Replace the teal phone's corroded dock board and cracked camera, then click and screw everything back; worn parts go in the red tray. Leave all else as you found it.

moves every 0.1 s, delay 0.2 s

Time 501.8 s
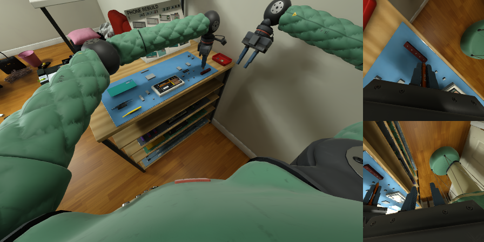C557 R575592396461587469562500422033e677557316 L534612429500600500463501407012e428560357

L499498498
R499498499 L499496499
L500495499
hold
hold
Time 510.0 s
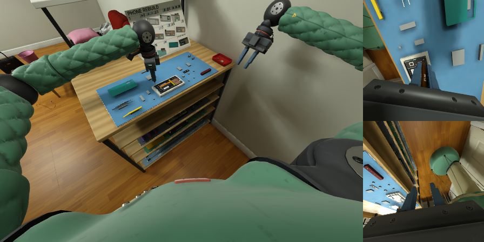C557 R576592396461587469562500422033e678557316 L463610394500600499479501598012e357573327

hold
hold
L500501499500501500500
L500502498500506500500
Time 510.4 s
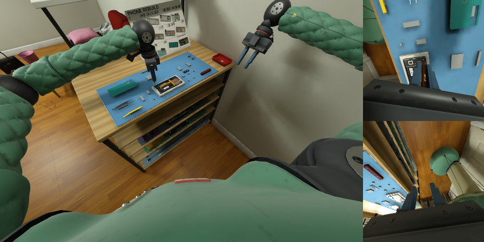C557 R576592396461587469562500422033e678557316 L463610394500600500470500595012e357574327

L500501498500525500500e503498503
L500501499500544500500
L500501499499554500500e502495503
L499501498499556500500
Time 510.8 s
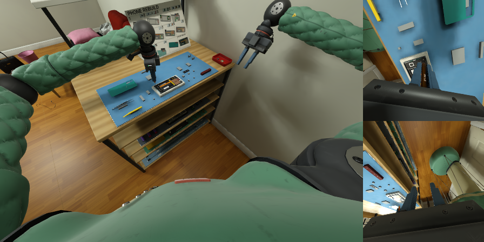C557 R576592396461587469562500422033e678557316 L463610394500600500495500600012e357573327

L499501498500556499500
L499501498500555499500e502496502
L500501498500557500500
L500501499500557500500
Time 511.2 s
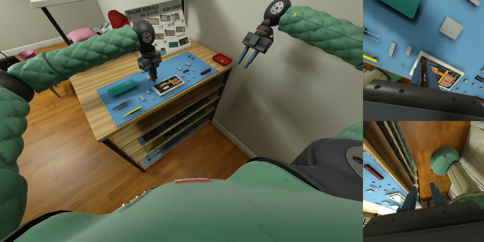C557 R576592396461587469562500422033e678557316 L463610394500600500569500572012e356570327

L500501499500556500500e503496503
L500501498499556500500
L500501498500555500500
L500501499500556500500
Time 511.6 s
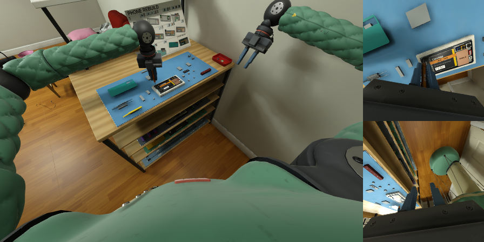C557 R576592396461587469562500422033e678557316 L463610394500600500600500497012e356567327

L500501499500557500500e503496503
L500501498500556500500
L500501498500555500500
L500501498500556500500
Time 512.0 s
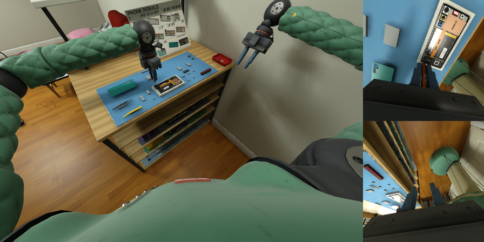C557 R576592396461587469562500422033e678557316 L463610394499600500565501424012e356565328

L500501498499557500500e502498502
L500501498499556500500
L500501499500556500500
L500501499500556500500e502499502
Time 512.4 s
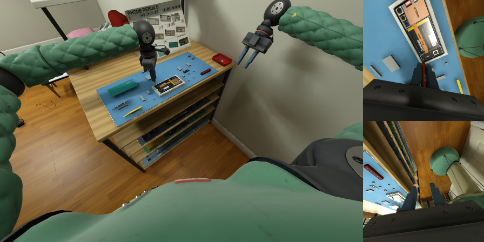C557 R576592396461587469562500422033e678557316 L463610394499600501488500401012e355563327

L500501498499555500500
L500501498499556500500
L500501498500556499500e504500503
L500501498500556499500
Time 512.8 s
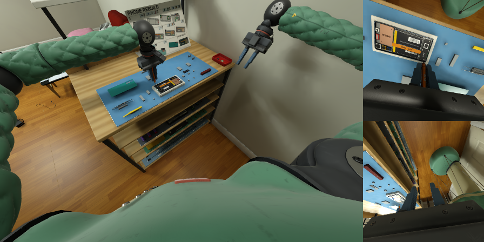C557 R576592396461587469562500422033e678557316 L463610394499600500419500441012e355561328

L500501498500556500500
L500501498500556500500e504500503
L500501498499557500500
L500501498499554500500
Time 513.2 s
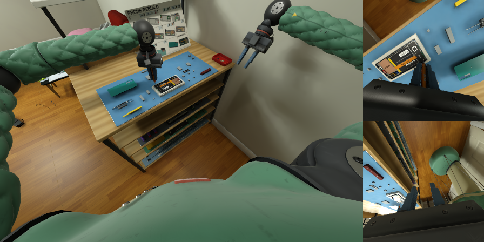C557 R576592396461587469562500422033e678557316 L463610394500600501402500520012e355560328

L500501498499539500500
L500501498500523499500e504501503
L500501498500512499500
hold
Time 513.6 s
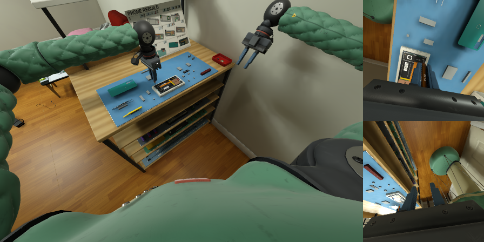C557 R576592396461587469562500422033e678557316 L463611394500600500436500576012e355559328

hold
hold
L500499498499496500500
L500497498499489500500
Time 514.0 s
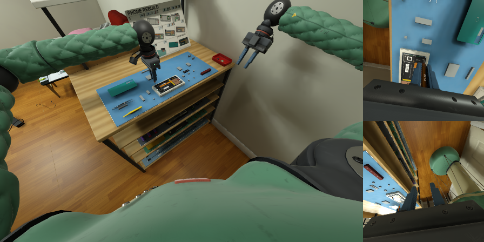C557 R576592396461587469562500422033e678557316 L463610394500600501441500581012e355558327

L500497498500472500500
L500497498501455500500e504503503
L499498499500447500500
L499498499500446500500
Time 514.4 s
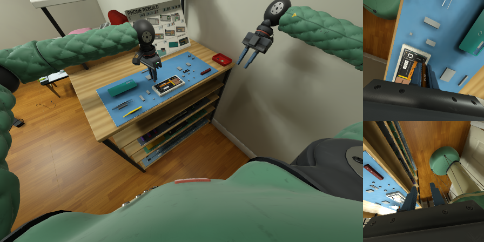C557 R576592396461587469562500422033e678557316 L463610394500600500419500559012e355559327

L499499499500444500500e503506502
L499499499500444500500
L499498499500444500500e504503503
L500499498500446500500
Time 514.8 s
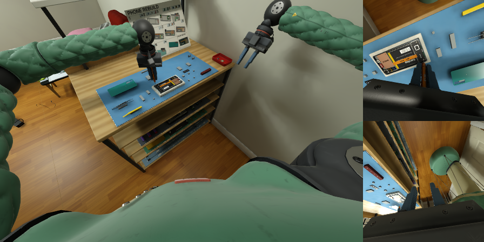C557 R576592396461587469562500422033e678557316 L463610394500600500402500481012e355560327

L500498499501444500500
L499499499501445500500e503505502
L499499499500445500500
L499499498500445499500
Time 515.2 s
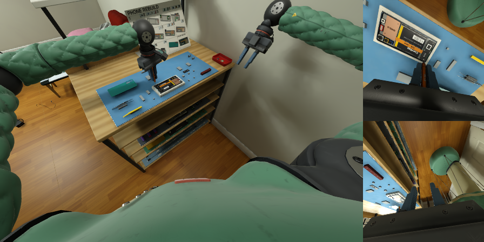C557 R576592396461587469562500422033e678557316 L463610394500600501448501415012e355561327

L500499498500445499500e503506502
L499498499500445500500
L499498499500444500500
L500499499500444500500e506506504
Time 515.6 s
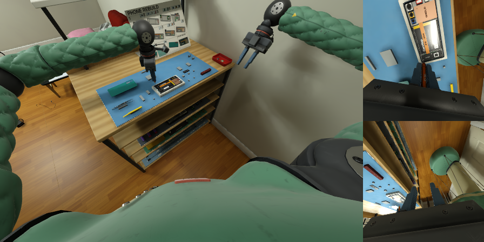C557 R576592396461587469562500422033e678557316 L463610394500600501527501404012e355563327

L500498499500445500500
L499498499500446500500
L499499498500445499500e504507502
L500499498500445499500
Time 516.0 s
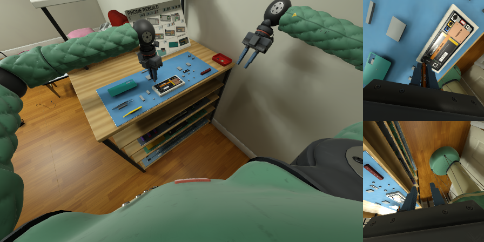C557 R576592396461587469562500422033e678557316 L463610394499600501590501456012e356564327

L500498499500446500500
L500499499500446500500e505508503
L499499499500445500500
L499499499500445500500e505506503
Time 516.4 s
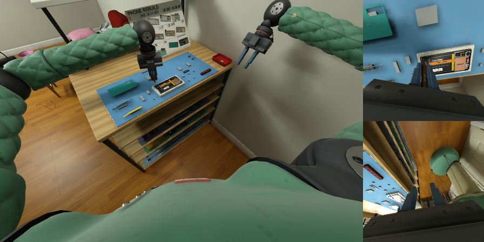C557 R576592396461587469562500422033e678557316 L463610394500600500593500536012e356567327

L500498499501445500500
L500498498501445500500
L499499498500444500500e504508502
L499499499500449500500
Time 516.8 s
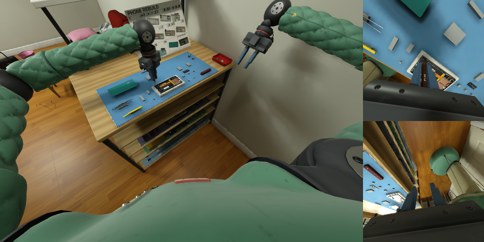C557 R576592396461587469562500422033e678557316 L463610394500600500536500593012e356569327

L499498499500464500500
L499498499500482500500
L499499499500493500500
L500499499
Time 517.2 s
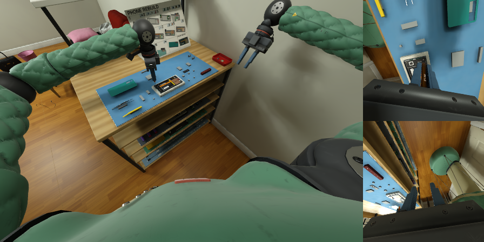C557 R576592396461587469562500422033e678557316 L463609394500600500474500597012e357571327

hold
hold
L499501498501501499500
L499503498501506499500
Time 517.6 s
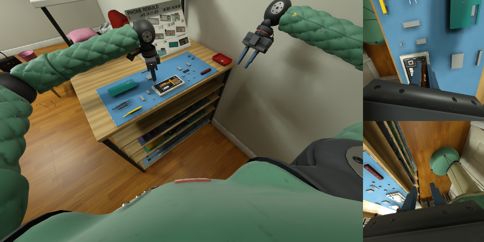C557 R576592396461587469562500422033e678557316 L463610394500600499471500596012e357571327

L499502499500524500500
L499501499500544501500e504494504
L499501499500554500500
L499501499500556500500
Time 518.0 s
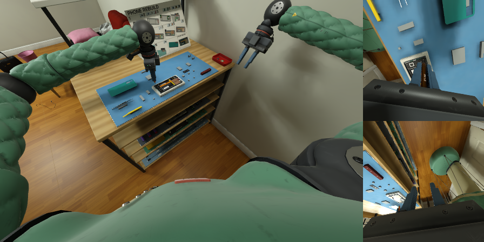C557 R576592396461587469562500422033e678557316 L463610394500600500495500600012e357572327

L499501499500556500500e503496503
L499501499500555500500
L499501499500555500500
L499501498500556500500e503497503
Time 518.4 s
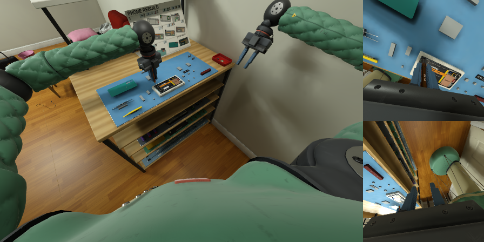C557 R576592396461587469562500422033e678557316 L463611394500600500570500572012e356569327

L499501498500555501500
L499501499500556501500
L499501499499557500500e505498504
L499501499499556500500
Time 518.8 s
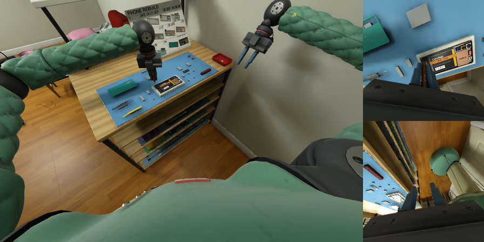C557 R576592396461587469562500422033e678557316 L463610394500600501600500497012e355566327

L500501498500555500500e503496503
L500501498500557500500
L499501498500555500500
L499501498500557500500e504500503
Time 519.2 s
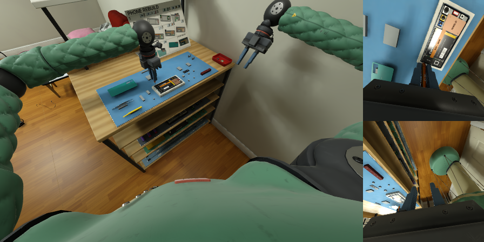C557 R576592396461587469562500422033e678557316 L463610394500600500566500424012e355564327

L500501498500557500500
L500501498500556501500e503497503
L500501498499555501500
L500502499499557500500
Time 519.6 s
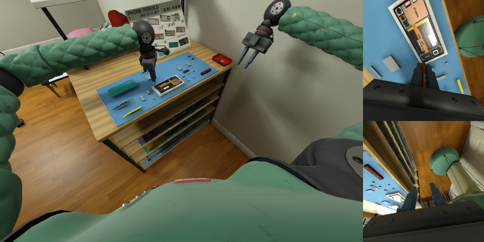C557 R576592396461587469562500422033e678557316 L463610394500600501488501401012e355563327

L500500499500555500500e502499502
L499500499500555499500
L499500499500555500500
L500500499500555500500e505499504
